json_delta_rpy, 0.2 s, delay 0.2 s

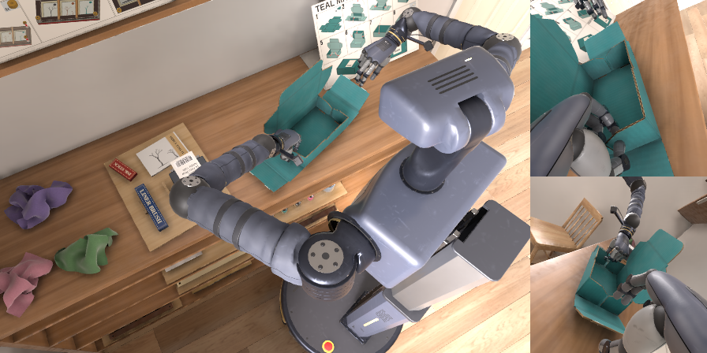R 405 -435 119, 4 38 -92, 11 92 38, 58, tips 15 10 125, 23 83 126, 6 82 125, -10 40 66, -21 39 59. L 417 -91 31, -11 -10 -99, -22 97 -8, 0, tips 17 -35 106, 19 -49 107, 6 -45 63, -10 -43 56, -22 -42 51. Base. Camera 20 421 1171, 32 -31 -90, -71 -70 -1

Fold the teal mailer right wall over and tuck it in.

{"right": {"position": {"x": 3.5, "y": -14.3, "z": -7.3}, "rotation": {"roll": 1.0, "pitch": -0.3, "yaw": 0.4}, "grip": 0.49, "thumb": {"thumb_x": 0.9, "thumb_y": 7.0, "thumb_z": -1.0}, "index": {"index_x": 0.0, "index_y": -1.3, "index_z": -0.5}, "middle": {"middle_x": 0.1, "middle_y": -1.6, "middle_z": -0.5}}}
